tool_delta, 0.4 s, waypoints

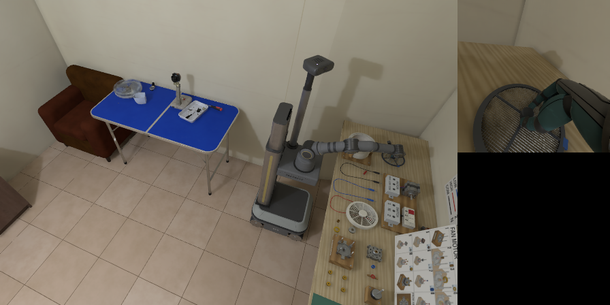R 1150 1403 1197, -3 93 36, 99 -1 11, 10, tips 13 23 105, 12 55 106, 5 37 63. Base. Camera 1421, 0 75 66, 100 0 0

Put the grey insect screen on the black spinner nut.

R501499495500500500490t501511496i502491497m500500495 B500500500
